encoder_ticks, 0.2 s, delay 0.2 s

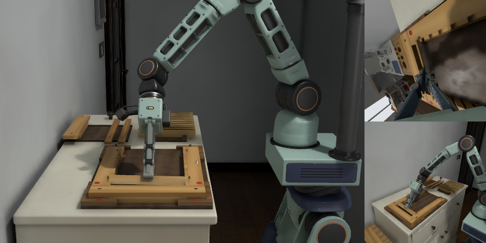R joints -18 25 -1 112 58 46 -26, 461 313 44, 1 64 -76, 0 -77 -64, 4. Torso joints 409. Base. Camera 397 1505 480, -1 -97 -25, -100 1 1
1846,2329,2040,3317,2710,2577,1756,4,409,0,0,2048

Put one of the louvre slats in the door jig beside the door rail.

1841,2353,2049,3308,2722,2566,1747,0,409,0,0,2048
